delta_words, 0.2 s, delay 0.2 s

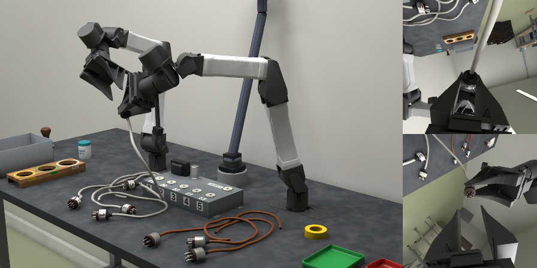R -259 342 1812, 17 46 -87, 66 -71 -25, 46. L -225 391 1746, -74 41 53, -67 -41 -61, 31. Camera 692, 0 25 97, 100 2 0

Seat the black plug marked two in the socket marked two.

R right 6 down 6 near 12 tipnear 1 ccw 1 open 1 L right 1 close 10
